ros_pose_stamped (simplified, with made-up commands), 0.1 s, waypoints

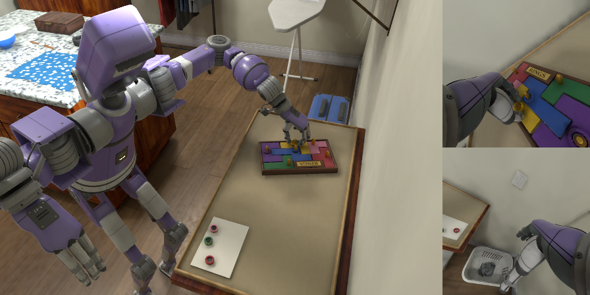R 378 -339 298, 0 0 -100, 100 0 0, 96, tips 15 -12 123, 21 106 124, 4 106 125, -13 107 122. L 456 442 47, 0 0 -100, -96 -29 0, 22, tips 14 -27 125, 24 -65 126, 6 -64 125, -10 -43 56. Base. Camera 818 -436 854, -47 58 -67, 81 59 -5
right_pose: {position: {x: 0.3779, y: -0.3386, z: 0.2983}, orientation: {x: 0.707, y: 0.707, z: 0.000, w: 0.000}}
right_gripper: {position: 0.0960}
right_thumb: {thumb_x: 0.0149, thumb_y: -0.0120, thumb_z: 0.1231}
right_index: {index_x: 0.0211, index_y: 0.1056, index_z: 0.1242}
right_middle: {middle_x: 0.0039, middle_y: 0.1063, middle_z: 0.1253}
right_ring: {ring_x: -0.0126, ring_y: 0.1067, ring_z: 0.1216}
left_pose: {position: {x: 0.4559, y: 0.4419, z: 0.0467}, orientation: {x: 0.804, y: -0.594, z: -0.003, w: 0.000}}
left_gripper: {position: 0.0223}
left_thumb: {thumb_x: 0.0145, thumb_y: -0.0274, thumb_z: 0.1249}
left_index: {index_x: 0.0235, index_y: -0.0650, index_z: 0.1258}
left_middle: {middle_x: 0.0061, middle_y: -0.0645, middle_z: 0.1255}
left_ring: {ring_x: -0.0103, ring_y: -0.0430, ring_z: 0.0560}
base: {forward: 0.0000, left: 0.0000, turn_left: 0.000}

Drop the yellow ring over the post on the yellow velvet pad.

left_pose: {position: {x: 0.4560, y: 0.4417, z: 0.0468}, orientation: {x: 0.804, y: -0.594, z: -0.003, w: 0.000}}
left_gripper: {position: 0.0303}
left_thumb: {thumb_x: 0.0145, thumb_y: -0.0224, thumb_z: 0.1249}
left_index: {index_x: 0.0235, index_y: -0.0710, index_z: 0.1258}
left_middle: {middle_x: 0.0061, middle_y: -0.0705, middle_z: 0.1255}
left_ring: {ring_x: -0.0103, ring_y: -0.0420, ring_z: 0.0570}
base: {forward: 0.0004, left: -0.0006, turn_left: 0.000}
